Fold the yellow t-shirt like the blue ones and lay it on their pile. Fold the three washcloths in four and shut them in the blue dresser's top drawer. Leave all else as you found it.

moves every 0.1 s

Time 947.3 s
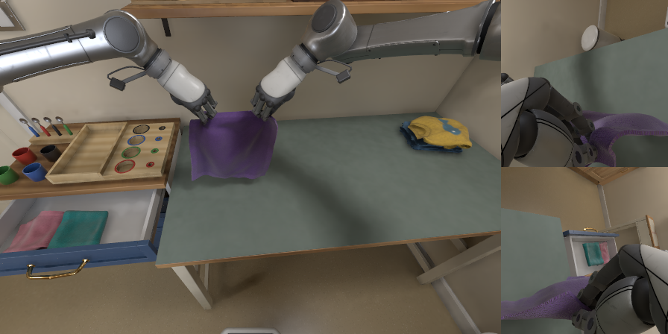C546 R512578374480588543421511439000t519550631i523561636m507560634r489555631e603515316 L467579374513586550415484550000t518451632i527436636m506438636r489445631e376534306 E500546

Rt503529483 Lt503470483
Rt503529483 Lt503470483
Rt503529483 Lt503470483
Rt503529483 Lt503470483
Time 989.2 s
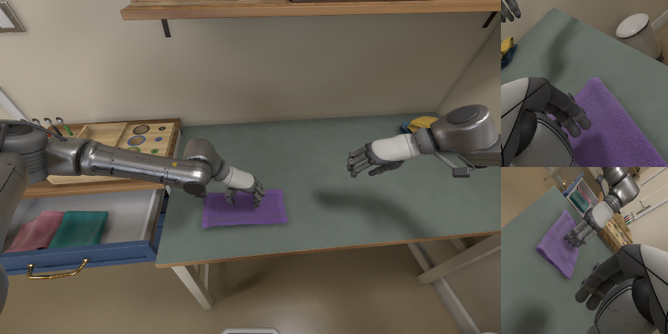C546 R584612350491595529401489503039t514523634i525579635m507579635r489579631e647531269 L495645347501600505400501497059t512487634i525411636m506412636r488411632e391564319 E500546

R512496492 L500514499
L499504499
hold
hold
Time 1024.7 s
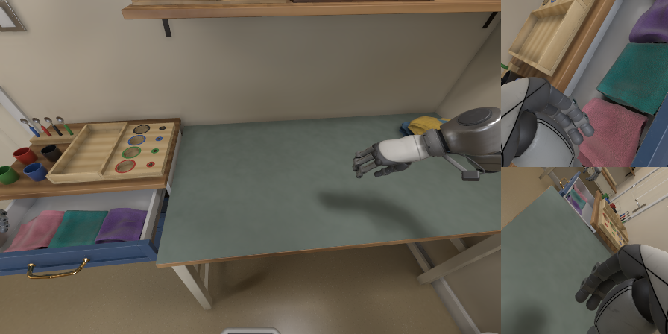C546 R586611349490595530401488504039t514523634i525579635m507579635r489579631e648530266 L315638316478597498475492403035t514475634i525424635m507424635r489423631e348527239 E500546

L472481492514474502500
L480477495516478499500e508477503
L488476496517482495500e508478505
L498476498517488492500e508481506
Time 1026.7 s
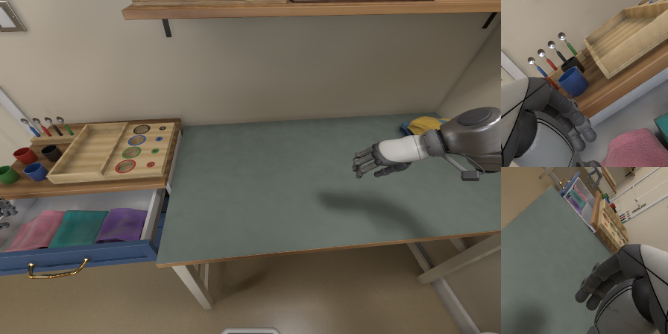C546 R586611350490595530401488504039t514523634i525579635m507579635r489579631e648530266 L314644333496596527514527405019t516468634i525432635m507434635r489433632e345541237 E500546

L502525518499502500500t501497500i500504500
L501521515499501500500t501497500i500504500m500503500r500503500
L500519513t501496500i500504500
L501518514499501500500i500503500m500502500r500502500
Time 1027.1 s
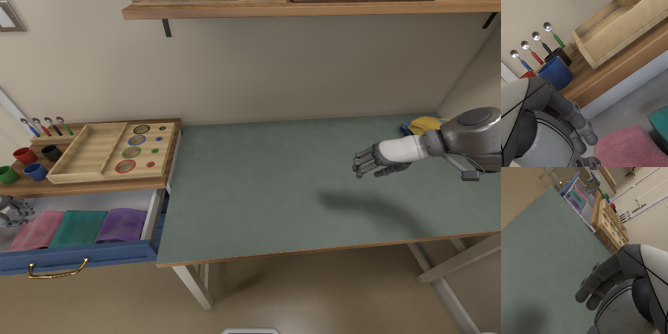C546 R586611349490595530401489504039t514523634i525579635m507579635r489579631e648530266 L314654340497597525513525404010t516464634i525437635m507437635r489437632e345553243 E500546

L501519513t501496500i500502500m500501500
L501518512499501500500t500497499i499502499m500502499
L500514508499500501500t501488496i499507497m500504498
L499510503t500500501i500500501m500499500
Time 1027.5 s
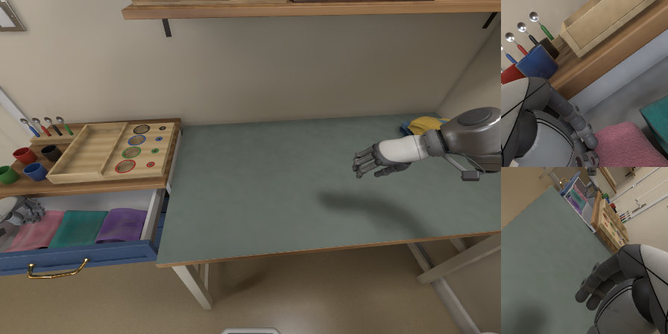C546 R586611349490595530401489504039t514523634i525579635m507579635r489579631e649530266 L315661345498597523511523403002t517458633i524440634m507440634r489437631e346562248 E500546

L498506499t500496499i500501500m500501500r500504500
L498507498t500490496i499505498m500503499r500506500
L498507499t499503501i500498500m500499500r500499500
L499508500m500497501
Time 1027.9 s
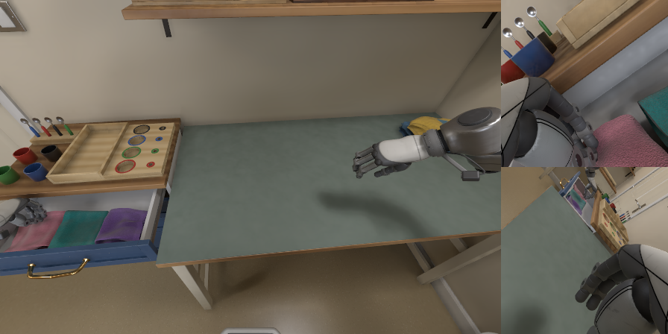C546 R586611349490595530401488504039t514523634i525579635m507579635r489579631e648530266 L314665345497597523512524404000t518455632i524440634m507440634r489440632e346566248 E500546

L499508500t498508503
L499507499t499506502
L496504498
L492502497t499505501
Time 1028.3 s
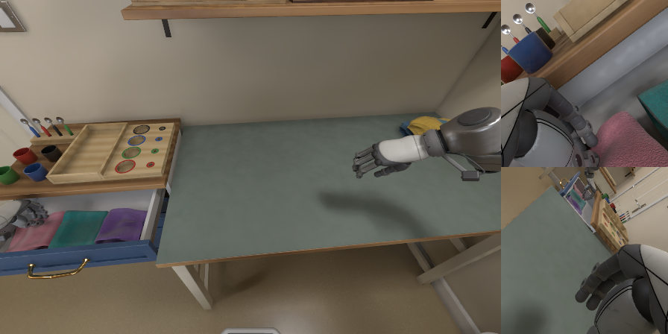C546 R586611349490595530401488504039t514523634i525579635m507579635r489579631e648530266 L312667345497597523511524404004t517458634i525438635m507438635r489437632e346571247 E500546

L490503497t499506501
L490503496
L491503496t499507502
L491503496
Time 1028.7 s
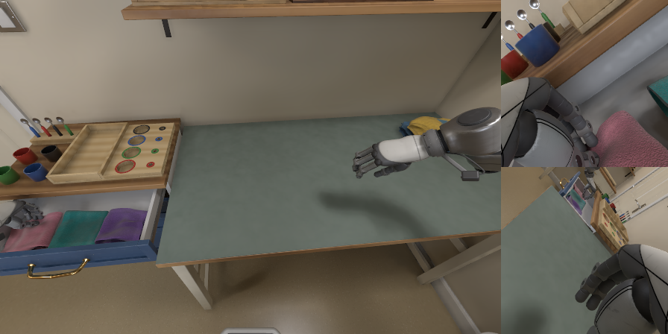C546 R586611349490595530401488504039t514523634i525579635m507579635r489579631e648530266 L308667345497597523511524404004t517458634i525438635m507438635r489437632e347576245 E500546

Lt499501501i500501500m500501500r500503500
L498503498t500495498i500504499m500503499r500506500
Lt501491497i499505498m500504499
Lt500496498i499503499m500502499
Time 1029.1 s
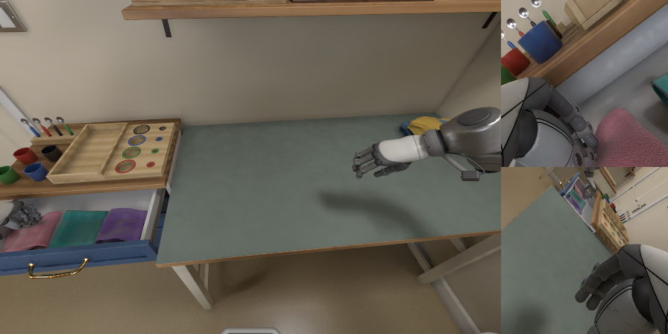C546 R586611350490595530401488504039t514523634i525579635m507579635r489579631e648530266 L307667344497597523511524403000t518453632i524441634m507440635r489442632e348578244 E500546

Lt499500500
L500496497t499502501i500500501
L499488495t499505502i501499501m500498501r500497500
L499481492t498509503i501496501m500495501r500493500
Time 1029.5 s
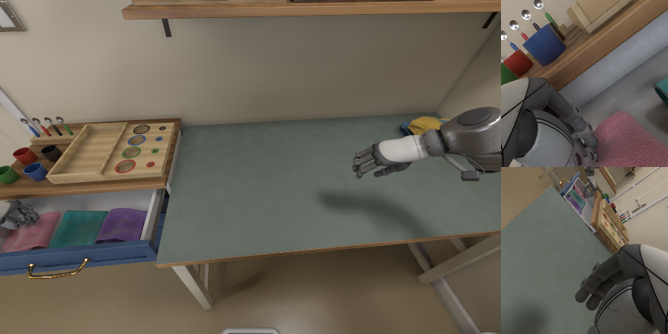C546 R586611349490595530401488504039t514523634i525579635m507579635r489579631e648530266 L307664343497597523511524403000t518455633i525440635m507440635r489442632e347576243 E500546

L499478492t498510502i500495500r500492500
L501475488502499500500i500496500
L506471481503499500500t499506500i500495500m500496500r500495500
L509468475504498500500t500502500i500498500m500498500r500498500
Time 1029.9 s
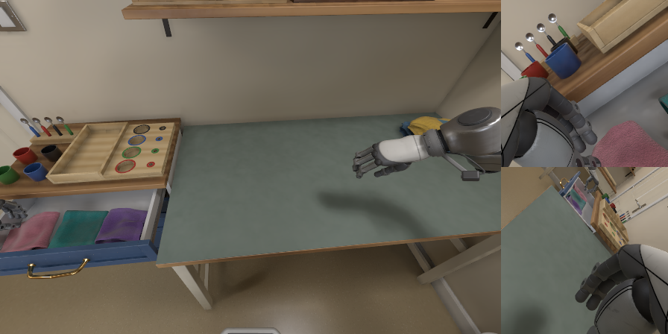C546 R586611349490595530401488504039t514523634i525579635m507579635r489579631e649530266 L308654337496596526513526404015t516465634i525434635m507434635r489434632e345563237 E500546

L511468474504498500500t499504500i500496500m500495500r500495500
L511469475504498500500t500502500i500498500m500498500r500498500
L511469475504498500500t499505500i500495500m500495500r500495500
L510471476504498500500t500502500i500498500m500498500r500498500
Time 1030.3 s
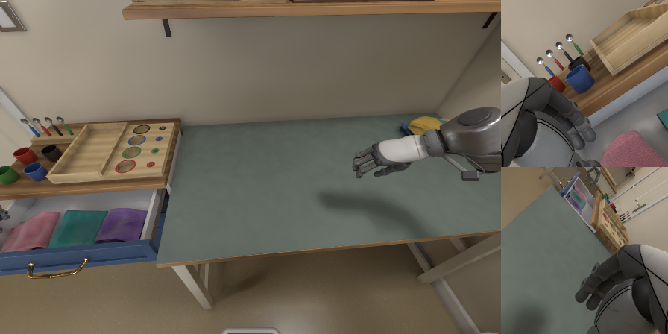C546 R586611349490595530401488504039t514523634i525579635m507579635r489579631e649530266 L312641326494595532516532407023t515469634i525430635m507430635r489429632e345545228 E500546

L509474479503498500500t499505500i500495500m500495500r500495500e505468485
L508477482503499500500t499506500i500494500m500494500r500494500e505476484
L506483487502499500500e503487487
Le501496494
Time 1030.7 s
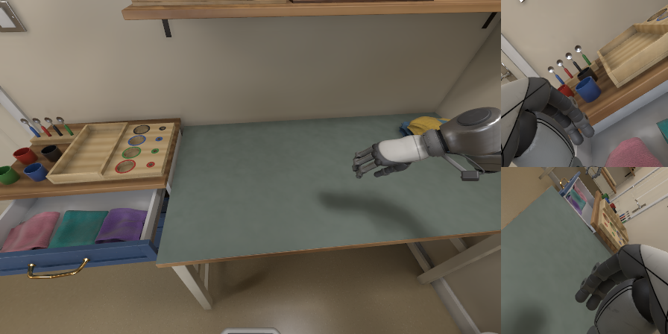C546 R586611350490595530401488504039t514523634i525579635m507579635r489579631e648530266 L315633321493594535518535408035t514475634i525424635m507424635r489423632e346534223 E500546

hold
hold
hold
hold
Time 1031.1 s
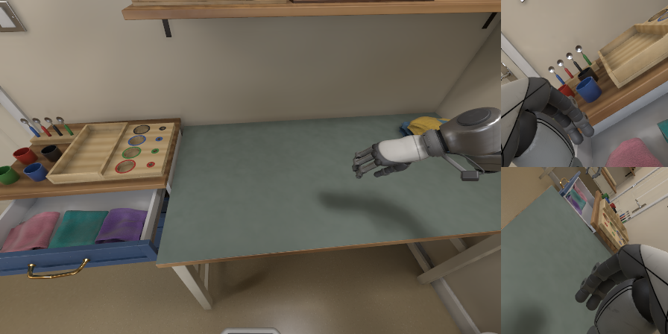C546 R586611350490595530401488504039t514523634i525579635m507579635r489579631e648530266 L315633320493594535518535408035t514475634i525423635m507423635r489423632e347534222 E500546

hold
L501497497
hold
hold
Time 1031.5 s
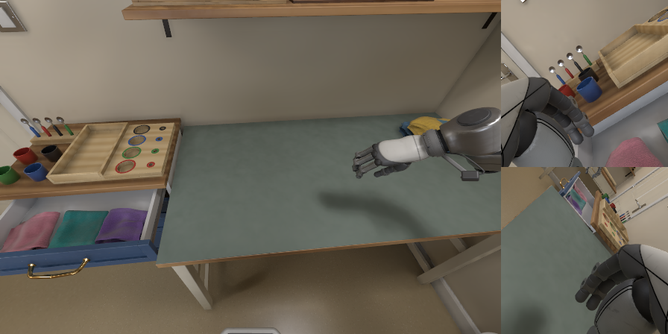C546 R586611350490595530401488504039t514523634i525579635m507579635r489579631e648530266 L315633320493594535518535408035t514475634i525423635m507423635r489423632e347534222 E500546

hold
L507500488503500501500t500502500i500498500m500498500r500498500e501505482
L513501476507499502500e503514461
L516501469508499502500e505519453
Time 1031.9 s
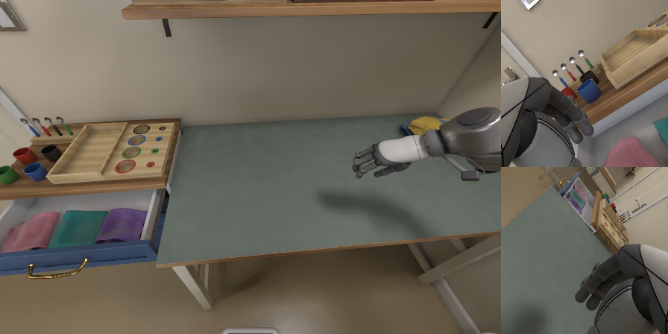C546 R586611349490595530401488504039t514523634i525579635m507579635r489579631e648530266 L318633314491591540518541411039t514476634i525422635m507422635r489421632e347536214 E500546

L517501471508499501500
L518504474508499501500
L519506475508499501500e512531456
L519505477508499501500e516535453
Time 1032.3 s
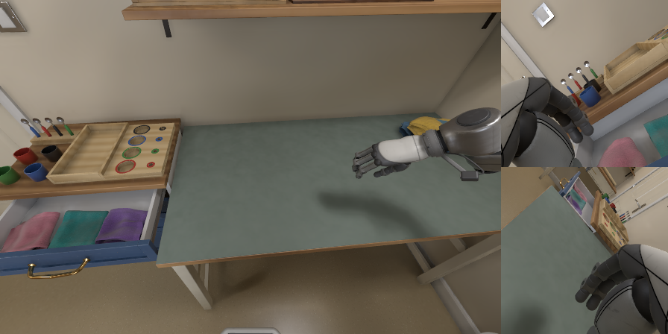C546 R586611350490595530401488504039t514523634i525579635m507579635r489579631e648530266 L326635303489586550519551416039t514477634i525422635m507421635r489421632e351546195 E500546

L519505477508499502500t500501500
L520507478510499502500
L521509479511499502500t500501500i500499500m500499500r500499500
L522511479511500502500
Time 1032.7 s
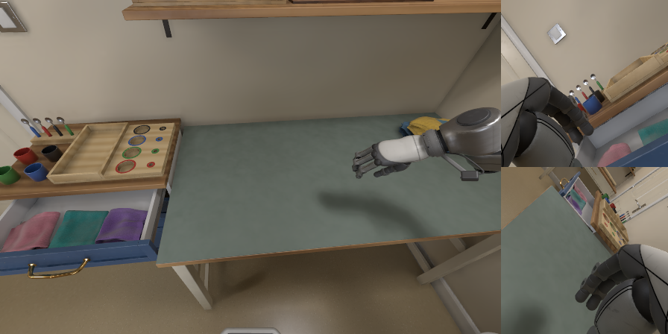C546 R586611350490595530401488504039t514523634i525579635m507579635r489579631e648530267 L334638295485577561518563425040t514478634i525421635m507421635r489420632e361563177 E500546

L523513479511500502500t500501500i500499500
L523516481511499503500i500499500e550559470
L523517483511499503500t500501500i500499500m500499500r500499500
L523517487512500502500t500501500
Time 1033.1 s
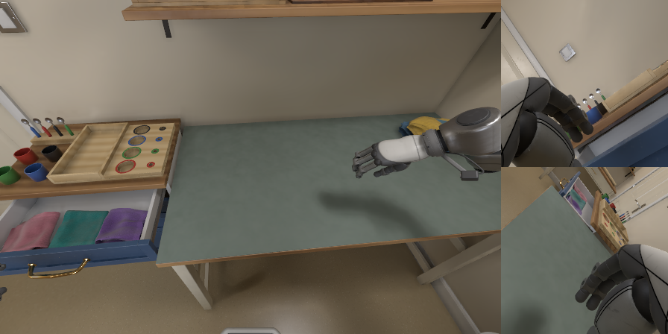C546 R586611350490595530401488504039t514523634i525579635m507579635r489579631e648530267 L343644288481566573516575436042t514478634i525420635m507420635r489419632e379586164 E500546

L520519489512500502500
L518520492512500503500
L516521494512500503500
L514523496512501503500
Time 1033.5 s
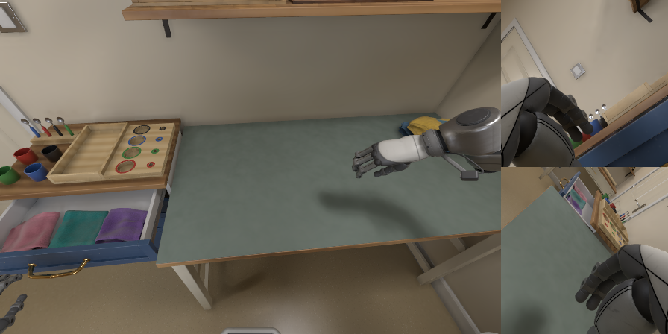C546 R586611350490595530401488504039t514523634i525579635m507579635r489579631e648530267 L351652286479551583513586450043t514479634i525420635m507420635r489419632e382593165 E500546

L513525498513501503500
L512527501513501503500
L511527503512501503500
L507517502507500502500
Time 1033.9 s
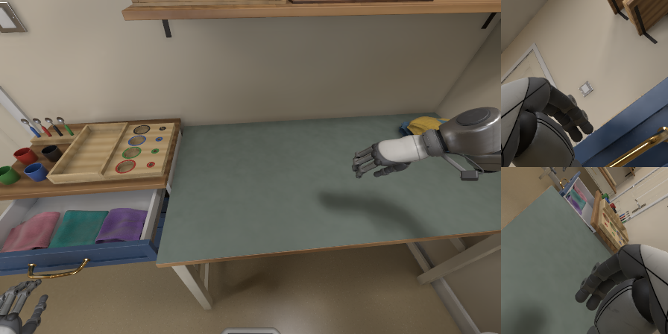C546 R586611350490595530401488504039t514523634i525579635m507579635r489579631e648530267 L356663287478534591508594467043t514479634i525420635m507420635r489419632e385607173 E500546

hold
hold
hold
hold
hold
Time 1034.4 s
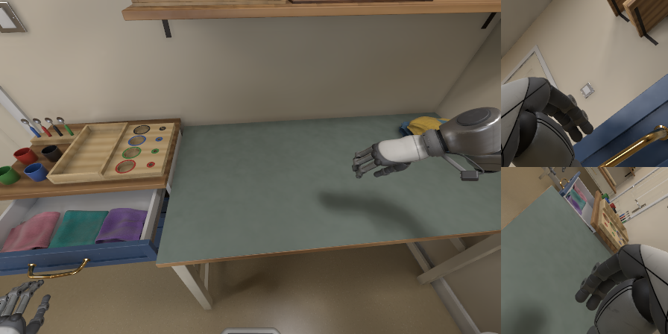C546 R586611350490595530401488504039t514523634i525579635m507579635r489579631e648530267 L356663287477534591508594467043t514479634i525420635m507420635r489419632e386609175 E500546

L499501500
hold
hold
hold
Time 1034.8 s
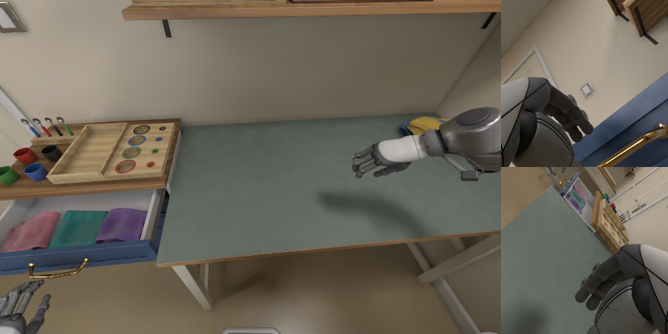C546 R586611350490595530401488504039t514523634i525579635m507579635r489579631e648530267 L356663287477534591508594467043t514479634i525420635m507420635r489419632e386609175 E500546

L499503507501500500500t500499500i500501500m500501500r500501500
L499506515t500498500m500502500r500502500
L499507519501500500500t500496500i500502500m500501500
L499507518501500500500t501490498i500505499m499502499r500502500e496510516
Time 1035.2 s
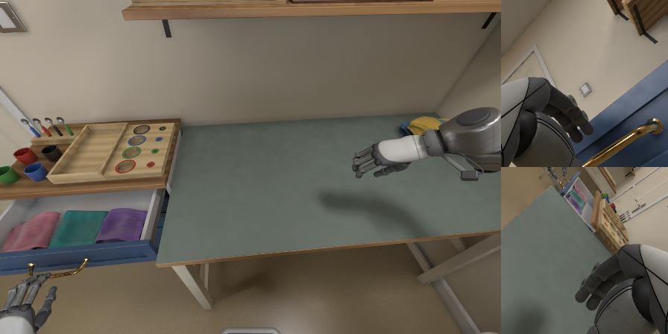C546 R586611350490595530401488504039t514523634i525579635m507579635r489579631e648530267 L356666293477533592508594468039t514476634i525421635m507421635r489421632e386613179 E500546

L499505514t500499500i500502500m500502500
L498503509t500495499i500503500m500503500r500502500
L498502507t499503501i500499501m500500501
L498502507t500499500i500501500m500501500r500503500
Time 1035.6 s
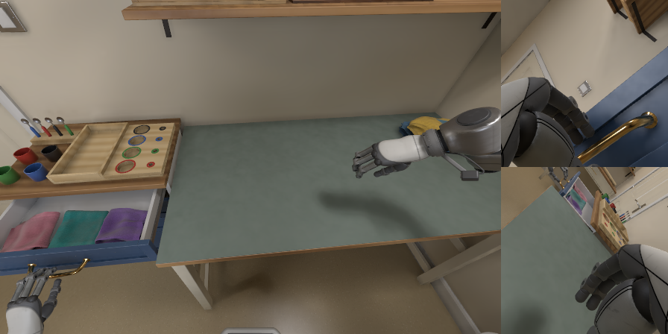C546 R586611350490595530401488504039t514523634i525579635m507579635r489579631e648530267 L355667298477532592508595469033t515473634i525424635m507423636r489423632e385615184 E500546

L498502507t500491498i499506499m500503499
L498502506t500499500i500502500m500501500
L499501504t500493498i500505499m500503499
Lt499506501i501498500m500500501
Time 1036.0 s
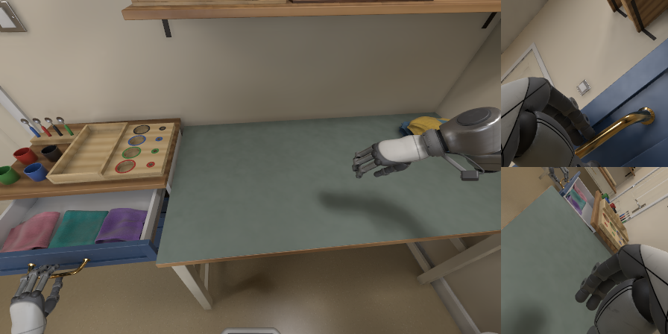C546 R586611350490595530401488504039t514523634i525579635m507579635r489579631e648530266 L355668300477532592508595469024t516467633i525428635m507426635r489425632e385617186 E500546

Lt499505501
Lt499504502i500499501m500501501r500502500
Lt500501501i500500501m500501500r500504500
Lt501492499i499503500m500503499
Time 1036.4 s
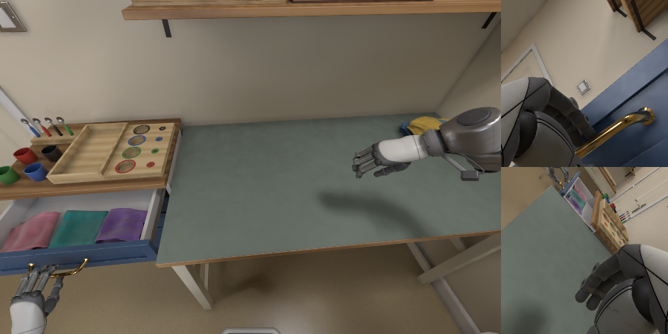C546 R586611350490595530401488504039t514523634i525579635m507579635r489579631e648530267 L355668300477532592508595468029t515472635i525427636m507426636r489428632e385617186 E500546

Lt500498500i500501500
Lt500496499i500502499r500502500
Lt501490497i500507498m500503499r500504500
Lt500499500i500503500m500502500
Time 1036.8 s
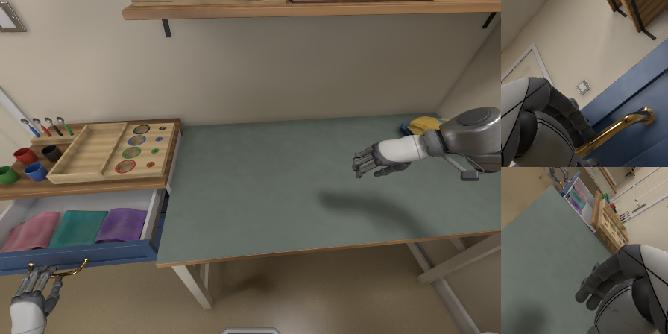C546 R586611350490595530401488504039t514523634i525579635m507579635r489579631e648530267 L355668300477533592508595468016t516463633i525432634m507430634r489431632e385617186 E500546

Lt500500501i500502501m500504501
Lt499504502i500499501m500501501
Lt501491498i499505499m500502499
Lt500500501i500501500m500502500r500502500
